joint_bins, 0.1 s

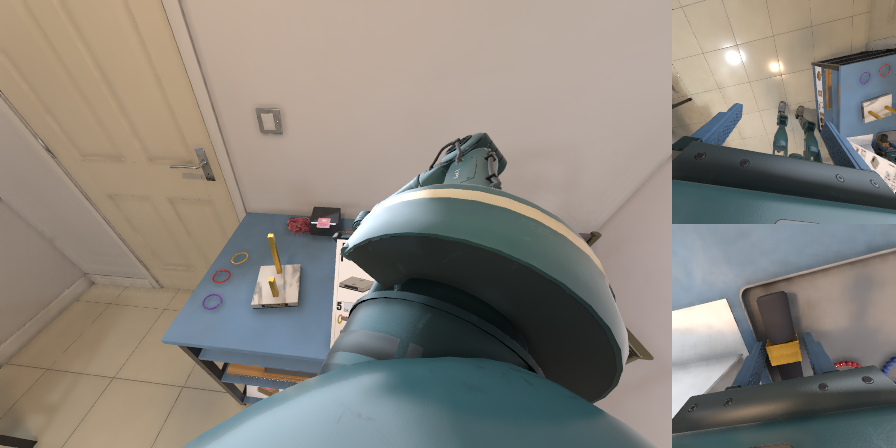R joints 81 91 -130 95 -96 41 -18, 251 -539 29, 0 0 -100, 42 -91 0, 52. L joints 110 32 -80 68 99 -115 40, 527 218 500, 0 0 -100, 0 -100 0, 110. Torso joints 486. Base. Head -59 40. Camera 73 -73 644, 39 -66 -64, -86 -51 0

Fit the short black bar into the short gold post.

128 128 128 128 128 128 130 28 128 128 128 128 128 128 128 255 128 128 128 128 128 128
